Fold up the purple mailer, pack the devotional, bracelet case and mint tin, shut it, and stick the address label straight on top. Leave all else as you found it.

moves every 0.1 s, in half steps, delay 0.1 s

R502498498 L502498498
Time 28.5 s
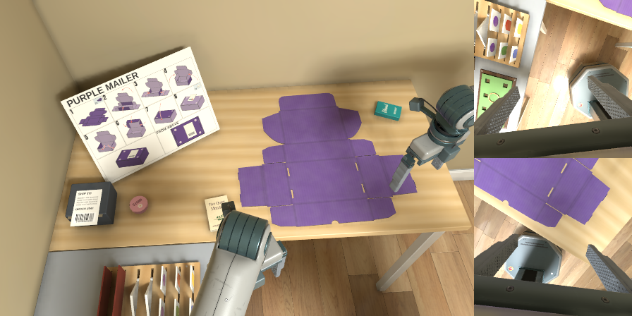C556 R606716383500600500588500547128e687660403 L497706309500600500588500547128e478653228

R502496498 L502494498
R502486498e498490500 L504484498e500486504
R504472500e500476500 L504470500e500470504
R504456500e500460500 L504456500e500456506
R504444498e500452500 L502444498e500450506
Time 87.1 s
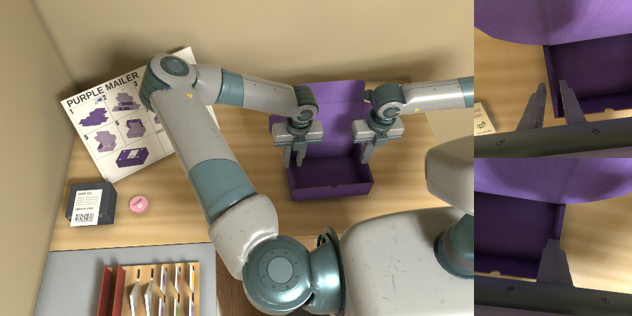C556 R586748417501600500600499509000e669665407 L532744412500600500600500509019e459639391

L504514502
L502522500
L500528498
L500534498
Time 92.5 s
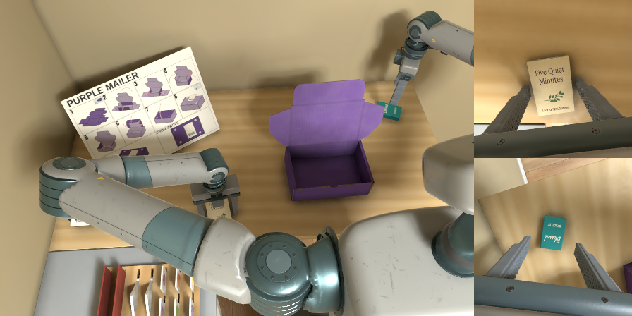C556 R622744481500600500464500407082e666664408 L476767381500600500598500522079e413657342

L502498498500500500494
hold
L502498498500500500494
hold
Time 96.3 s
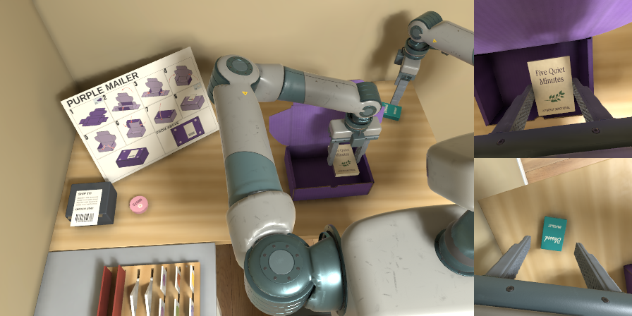C556 R623744481500600500464500407082e666663408 L571749415500600499600500510070e491653403

L498578498
L496572498
L498558498
L498542498
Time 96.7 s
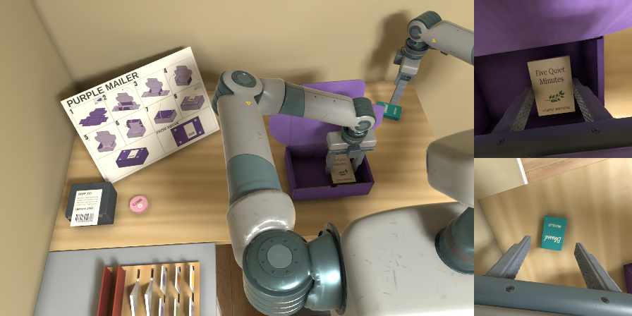C556 R623744481500600500464500407082e666663408 L571763415500600500600500510070e493663402

L498522498
L498512496500500500512
hold
hold
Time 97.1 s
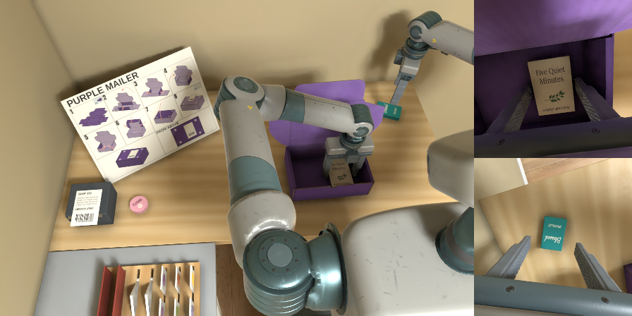C556 R623744481500600500464500407082e666663408 L571766415500600500600500510082e493665402

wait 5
L496498500
L494498500
hold
hold
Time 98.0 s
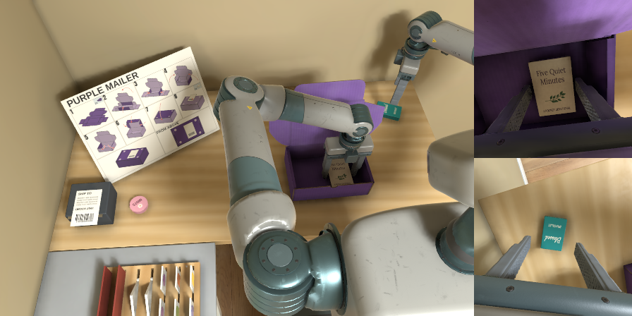C556 R623744481500600500464500407082e666663408 L570766415500600500600500510082e493665402

hold
L500452498
L500406498
L498372498e484422505
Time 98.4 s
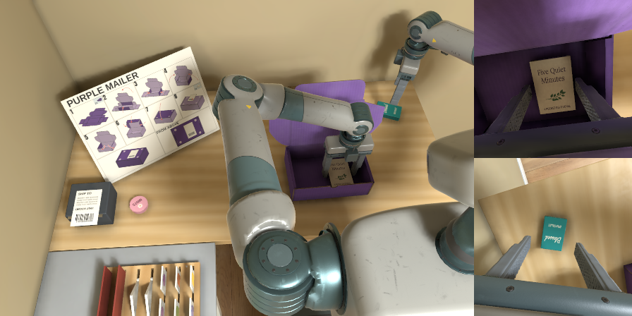C556 R623744481500600500464500407082e666663408 L570759415500600500600500510082e492661402

L490376494e478422501
Re490504504 L448414488502500500500e444440490
L399458480e403468476
L363492475502500500500e373484463
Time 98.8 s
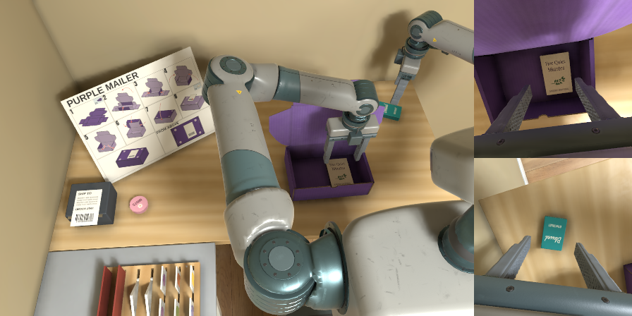C556 R623744481500600500464500407082e666663408 L563743414500600501600500510082e482650401

L351498474502500500500
L351500472
L355500471502500502500
L357500471502500502500e379494427
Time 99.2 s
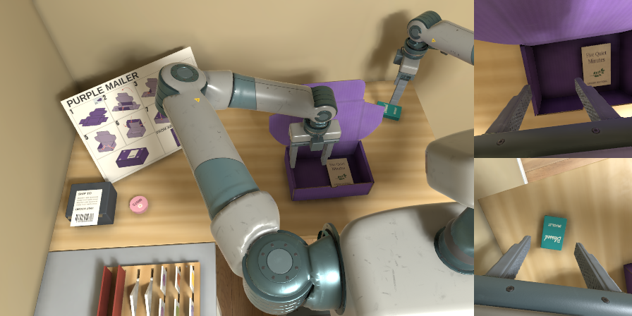C556 R623744481500600500464500407082e666663408 L536742410500600503600499509082e457648391

L357502471502500502500e383490420
L355500473502500502500e383488410
L353500473504500502500e388492400
L355498475e394498392
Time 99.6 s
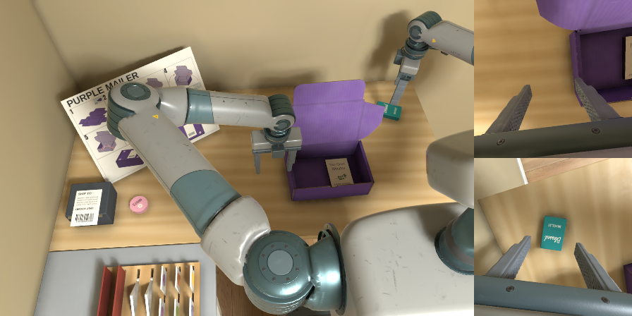C556 R623744481500600500464500407082e666662408 L510743405500600505600500509082e435646374

L355502473e398498384
L357500473502500500500e408500379
Re490498504 L357498473504500502500e418498377
L357500473e429502375
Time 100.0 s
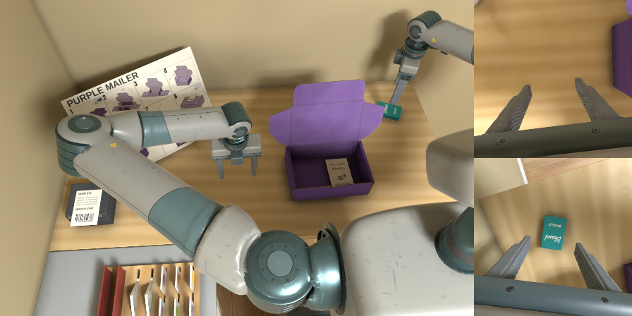C556 R623744481500600500464500407082e666662408 L484743400500600506600499509082e418645352

L357500475504498502500e440502378
L357500475
L357500473504500502500
L357500473
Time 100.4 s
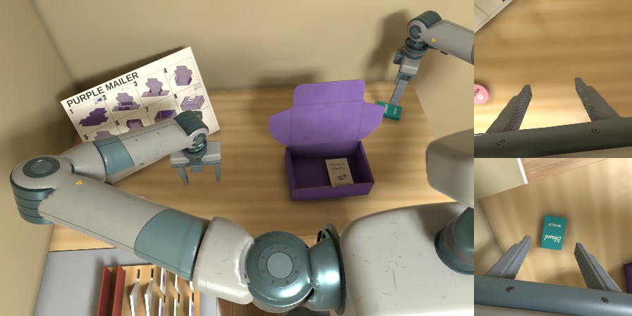C556 R622744481500600500464500407082e665662408 L458743396500600509600499510082e407646328

L357498473504500502500
L357498475
L357498473504500502500
L357500473504500502500
